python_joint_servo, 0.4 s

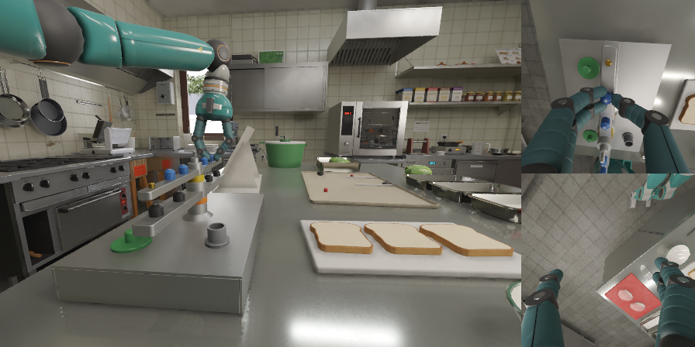R joints -2 147 14 63 -37 106 85, 385 -456 445, 0 0 -100, 0 100 0, 126, tips 0 -75 146, 12 74 147, -12 74 147. L joints 80 87 -59 72 -86 101 -45, 469 535 179, -7 4 -100, 64 -76 -8, 4, tips 0 12 145, 12 -10 147, -12 -9 146. Torso joints 469. Base. Head 45 10. Camera 173 66 227, 70 70 -17, 71 -71 0
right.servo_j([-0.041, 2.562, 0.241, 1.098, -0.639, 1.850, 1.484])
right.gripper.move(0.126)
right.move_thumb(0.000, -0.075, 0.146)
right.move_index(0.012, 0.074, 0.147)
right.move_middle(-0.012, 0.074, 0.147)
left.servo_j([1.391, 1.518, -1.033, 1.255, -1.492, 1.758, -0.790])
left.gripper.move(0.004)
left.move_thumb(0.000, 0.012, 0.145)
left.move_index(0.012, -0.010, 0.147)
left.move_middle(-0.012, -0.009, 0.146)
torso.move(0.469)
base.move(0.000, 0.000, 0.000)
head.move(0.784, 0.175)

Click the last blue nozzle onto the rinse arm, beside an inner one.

right.servo_j([-0.048, 2.562, 0.242, 1.098, -0.638, 1.848, 1.484])
left.servo_j([1.400, 1.513, -1.031, 1.241, -1.496, 1.771, -0.798])
left.gripper.move(0.000)
left.move_thumb(0.000, 0.004, 0.142)
left.move_index(0.012, -0.002, 0.144)
left.move_middle(-0.012, -0.002, 0.144)
